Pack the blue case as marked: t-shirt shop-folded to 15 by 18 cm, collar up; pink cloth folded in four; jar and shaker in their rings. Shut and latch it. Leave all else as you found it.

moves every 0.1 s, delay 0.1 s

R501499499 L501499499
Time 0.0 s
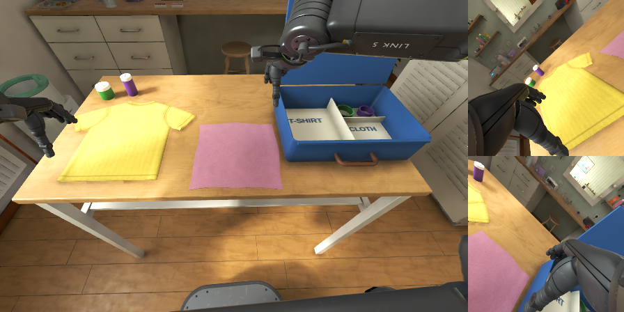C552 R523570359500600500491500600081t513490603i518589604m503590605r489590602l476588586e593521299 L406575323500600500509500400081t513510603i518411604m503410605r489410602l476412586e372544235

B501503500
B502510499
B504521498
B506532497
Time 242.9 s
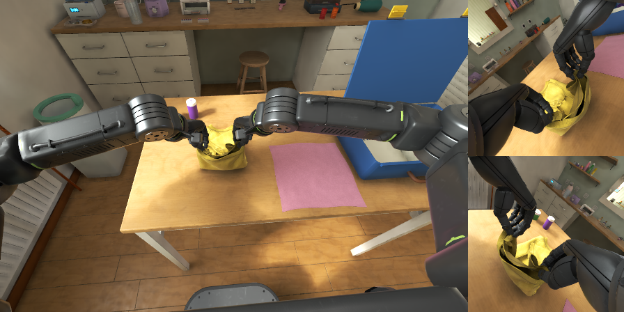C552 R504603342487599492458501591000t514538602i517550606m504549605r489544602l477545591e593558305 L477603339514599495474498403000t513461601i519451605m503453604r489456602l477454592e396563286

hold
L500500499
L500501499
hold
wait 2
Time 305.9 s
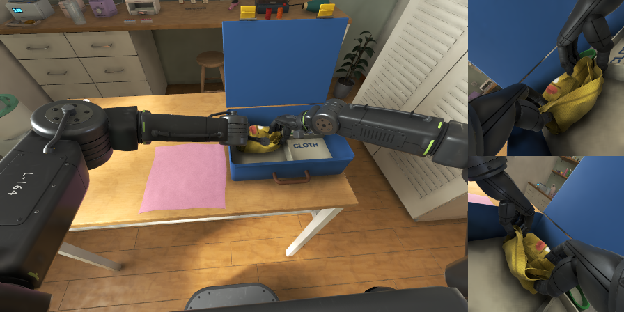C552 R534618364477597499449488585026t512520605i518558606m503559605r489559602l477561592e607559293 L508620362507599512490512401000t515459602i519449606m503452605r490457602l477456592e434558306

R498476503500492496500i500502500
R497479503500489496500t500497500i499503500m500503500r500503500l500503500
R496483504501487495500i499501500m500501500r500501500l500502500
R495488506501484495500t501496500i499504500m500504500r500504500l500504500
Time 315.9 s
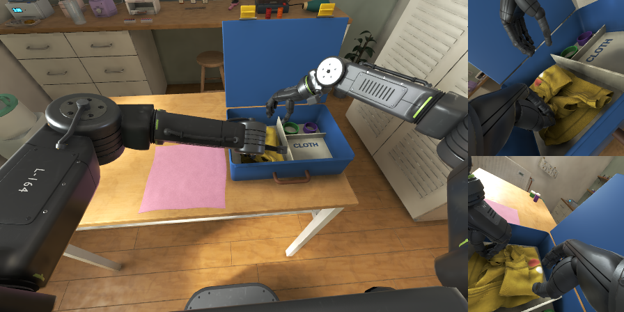C552 R533603371488599492418495557035t513516605i518563605m504563605r490564602l477566592e599555301 L514621348504600500496500400000t513467605i518459605m503460606r490462603l476460592e440556307

Lt500492497i499502499m501503498
Lt501489496i499505498
Lt501488496i499507497
Lm500503499
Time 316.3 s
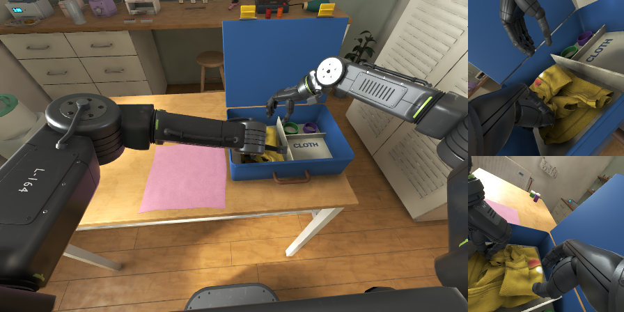C552 R533603371488599492418495557035t513516605i518563605m504563605r490564602l477566592e599555301 L514621348504600500496500400000t512465605i518459605m503462605r490462603l476460592e440556307

hold
Lt501496499i499499500m500499500r500499500
Lt501498499m500496500r500496500l500496500
hold
Lm500498500
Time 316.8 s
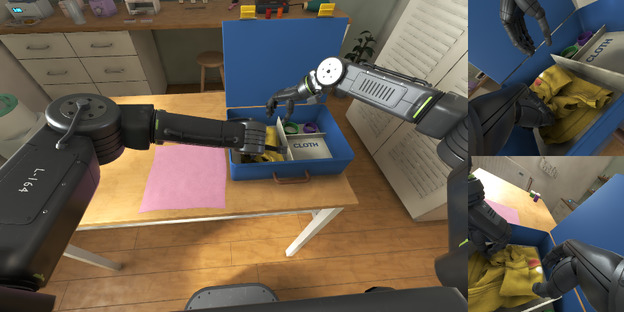C552 R533603371488599492418495557035t513516605i518563605m504563605r490564602l477566592e599555301 L514621348504600500496500400000t512466606i517459605m503460605r490460602l477459592e440556307

hold
Lt501496499
hold
hold
hold
Li501499500
hold
hold
hold
Lt501497499
hold
hold
hold
Lt501496499
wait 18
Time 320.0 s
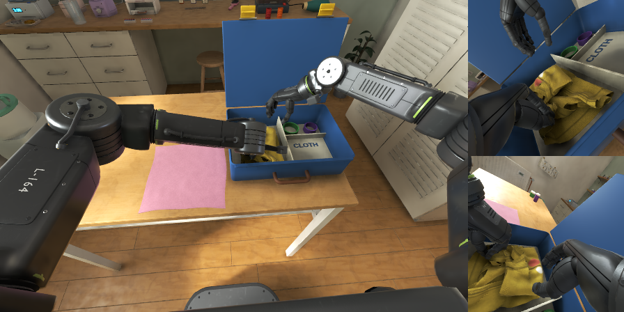C552 R533603371488599492418495557035t513516605i518563605m504563605r490564602l477566592e599555301 L514621348504600500496500400000t512466605i518459605m503458605r490458603l476456592e440556307

hold
L500501499500501500500
L499503498499503500500
L499507497499506499500e499502500
L498509496498508499500
L498510492498508499500t501489497i499505498m501506499r500504500l501504500
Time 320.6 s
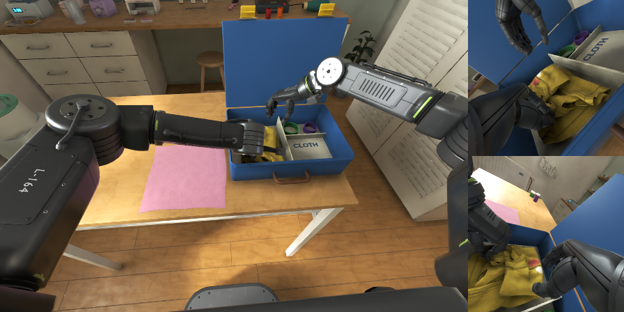C552 R533603371488599492418495557035t513516605i518563605m504563605r490564602l477566592e599555301 L514623348504600499492499400000t512466605i518459605m503458605r490458603l476456592e440556307

L498508488498507499500t502487497i499506498
L498505487
L498500489
L498493492m500504498
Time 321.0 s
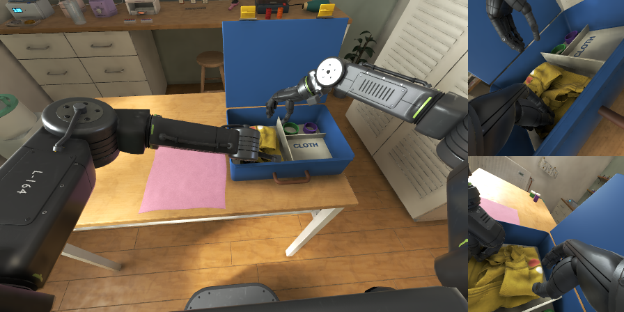C552 R533603371488599492418495557035t513516605i518563605m504563605r490564602l477566592e599555301 L514626345505600496485497401000t512465606i518459605m504460606r490461603l477460592e438557307

L498486496
L497481499500501500500t501492497i499503499m500502498r500498500l499498500
L497480500500502499500t501495498i499502499m500500498
L497479501501504499500t501504499i500495500m500493499r500493500l499493500e494486500
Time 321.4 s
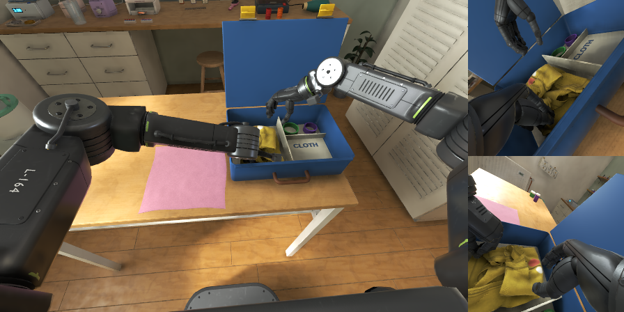C552 R533603371488599492418495557035t513516605i518563605m504563605r490564602l477566592e599555301 L514622344505600496484497401000t512464605i518458605m504460606r490461602l477459592e436556307

Re498497502 L497481501502505498500t501500499i500499500m500498499r500496500l500496500
L496482502502506498500t501504499i500492501m500494500r500493500l500493500
L494482503502506497500t501500499i500494501m500499500r500498500l501498500
L494482503502506497500t501505500i500492500m500494500r500493500l500495500
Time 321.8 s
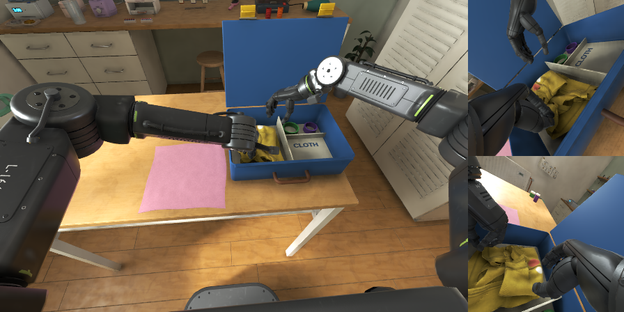C552 R533602371488599492418495557035t513516605i518563605m504563605r490564602l477566592e599554301 L513615344507600498478499402000t512468605i517457606m504454605r490454602l476452592e433551306

L493482504502506498500t500501500i500496499m500499500r500498500l500499500
L494483505502506498500t500506500i500491500m500494500r500494500l500494500
L493484506502506498500t500502500i500497500m500498500r500499500l500498500
L494485506502505497500t500507500i500493500m500493500r500494500l500493500
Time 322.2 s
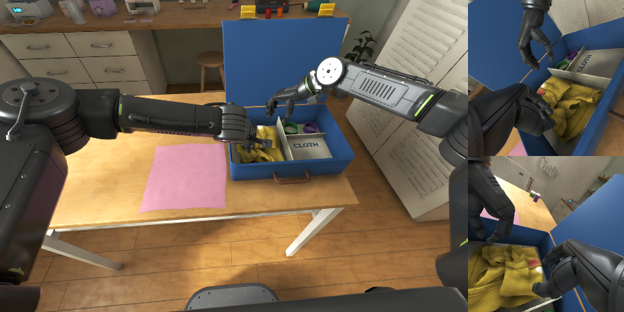C552 R533603371488599492418495557035t513516605i518563605m504563605r490564602l477566592e599554301 L511610346509600500471502404009t512471604i517449606m504450605r490449602l477448592e429548305

L494487505502505498500t500502500i500499499m500498500r500498500l500498500
L495490504t500506500i500494500m500494500r500494500l500494500
L496493503501503499500
hold
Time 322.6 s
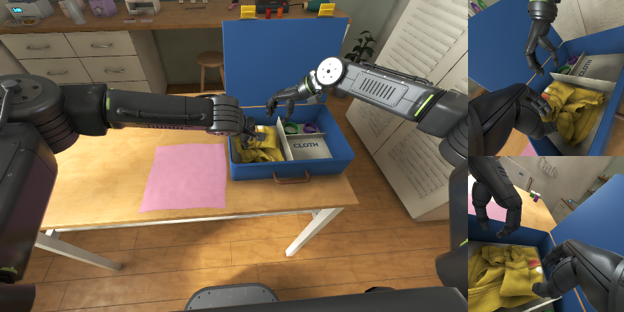C552 R533603371488599492418495557035t513516605i518563605m504563605r490564602l477566592e599554301 L510606348511599501466505406019t512477604i517444605m503445605r490444602l477443592e426546304

hold
hold
hold
R500499498500501500500 L499499500500501500500
R500499497i500499500r500499500l499499500 L499499502500502500500t500499500i500501500m500501500
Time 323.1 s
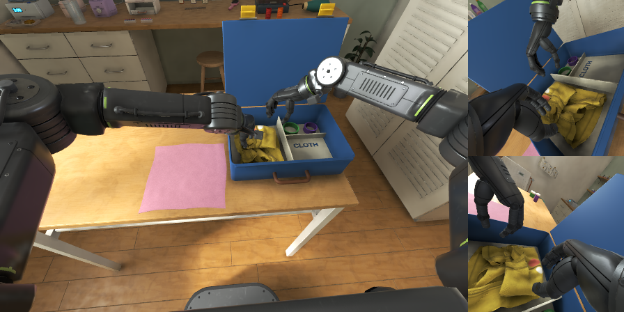C552 R533603371488599492418495557035t513516605i518563605m504563605r490564602l477566592e599554301 L509605349512599501465505406024t512479604i517442606m503442605r490442602l477441592e425546304

R500499495500503499500 L498499506500504501500
R500499494500504499500t500501499i500501500r500498500l500498500 L498500509500507501500m500499500r500501500l500501500
R501499492500505499500i500499500m500499500 L498500513500510502500i500501500m500501500
R501499491500506499500t500502500i500498500m500498500r500498500l500498500 L498500516500511502500t500499500i500502500m500502500r500502500l500502500
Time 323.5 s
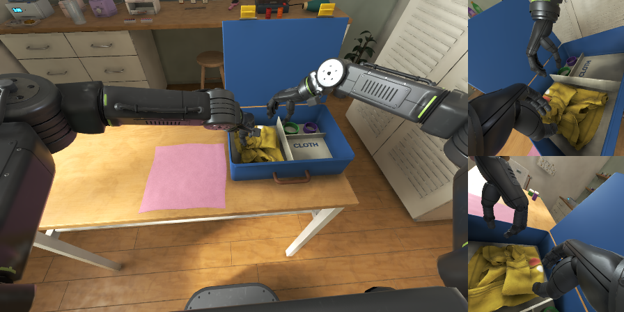C552 R534603370488599492420495560034t513516604i518563605m504563605r490563602l477564592e600553300 L509605351511599500460504408023t512478604i517443606m503442605r490443602l476441592e425546304

R502500489500508499500t500506500i500497500m500499500 L498501518500512502500t501496499i500503499m500501500e507498502
R502501489500509499500t500501500m499499500r500498500l500498500 L498501519500513502500t500498500i500502500m500502500r500502500
R501501488500509498500t500504499i500497500m500499500 L498502519500513502500t500497500i500502500m500501500
R501501489500509498500t501510498i500494499m500496500l500498500 L498502519500513502500t500496499i500503499l500501500
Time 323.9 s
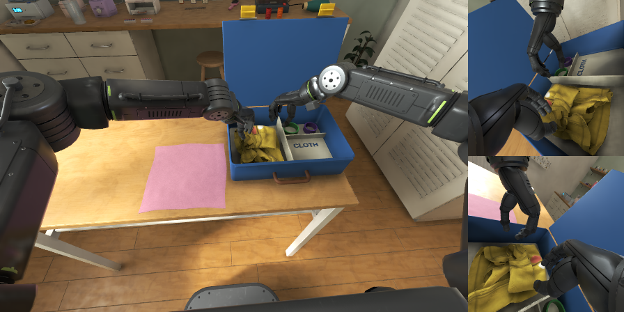C552 R535603367489599493426496567028t513520604i518560605m503561605r490561602l477562592e603552298 L508606357508600498447502415018t513476604i517446605m504445605r490445602l476443592e426546304

R500501490500509498500t500499500i500499500m500500501l500499500 L498503519500513502500t500501500i500501500
R500502491500509499500t500505499i500497499m500498499r500498500l500498500 L498503520500513502500t500501500m500502500r500501500l501502500
R500502492500509499500t499496501i500502500m500499500l500499500 L499505521500512501500t500498500i500501500m500501500
R500502493500509499500i500500501m500497500l500498500 L500507522501510501500t500500501i501500500m500502500r500501500
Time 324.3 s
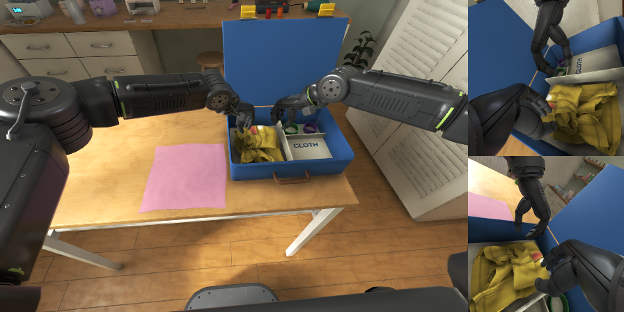C552 R535604364490599494434497575021t513524603i518556605m504559605r490559602l477561592e606550296 L508607364505600496435500424016t513475604i517447605m504446605r490446602l477444592e430548305

R500502495500509499500t500502500i500499500m500499500 L502511524501509501500t500499500i500502500m500501500
R499503496500509499500t500499500i500500501m500499500 L503515524502509501500t500496499i500503499m500502499r500501500
R496504496500509498500 L503519520502508501500t500501500i500499500m500501500
R493506496500508498500i500501500 L502521513502507500500t500501500i500498500
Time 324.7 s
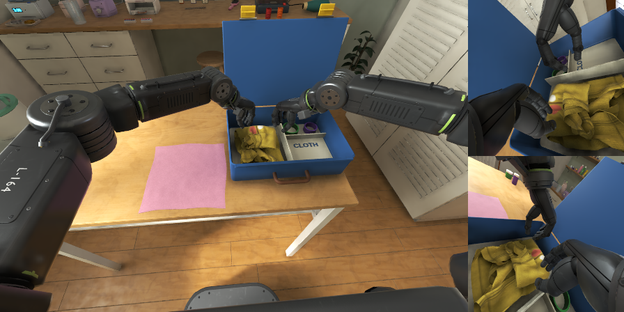C552 R535605363490599495442498581021t513523604i518557605m504557605r490558602l477559592e607549295 L509611373503600496427500432010t513472604i517450605m504448605r490447602l477445592e436554307

R487508496500508498500 L500523507t500502501m500499501
R483510496500508499500 L499524502501502500500
R479512496500508499500 L499523500
R478513496501507499500 L499521499e509511499
